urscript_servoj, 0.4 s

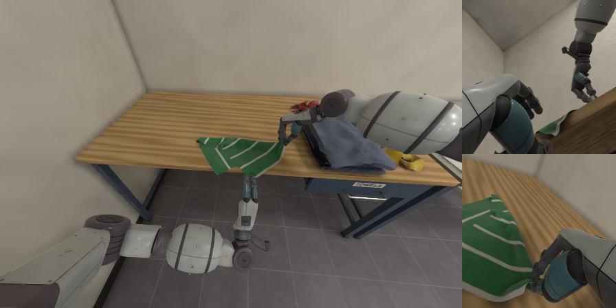R joints 111 53 -86 95 90 -48 2, 802 -190 867, -8 11 -99, 76 64 0, 0, tips 21 47 153, 32 64 155, 5 58 153. L joints 69 27 -99 104 -89 -99 103, 603 -38 781, 100 1 -4, -4 0 -100, 52, tips 22 -22 153, 30 -94 154, 6 -94 154. Torso joints 374. Base. Head 5 45. Camera 236 7 1326, 70 6 -71, 9 -100 0
servoj([1.9375, 0.9251, -1.5052, 1.6601, 1.5686, -0.8464, 0.0337]) # right
rq_move(255) # right
set_thumb([0.021, 0.047, 0.153]) # right
set_index([0.032, 0.064, 0.155]) # right
set_middle([0.005, 0.058, 0.153]) # right
servoj([1.2130, 0.4733, -1.7342, 1.8139, -1.5516, -1.7257, 1.8059]) # left
rq_move(144) # left
set_thumb([0.022, -0.022, 0.153]) # left
set_index([0.030, -0.094, 0.154]) # left
set_middle([0.006, -0.094, 0.154]) # left
set_torso([0.374])
set_base([0.000, 0.000, 0.0000])
set_head([0.0875, 0.7854])

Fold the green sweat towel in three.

rq_move(254) # right
set_thumb([0.025, 0.078, 0.140]) # right
set_index([0.029, 0.044, 0.145]) # right
set_middle([0.007, 0.051, 0.149]) # right
servoj([1.2143, 0.4680, -1.7309, 1.8061, -1.5482, -1.7225, 1.8125]) # left
set_thumb([0.021, -0.022, 0.153]) # left
set_base([0.000, 0.000, -0.0001])
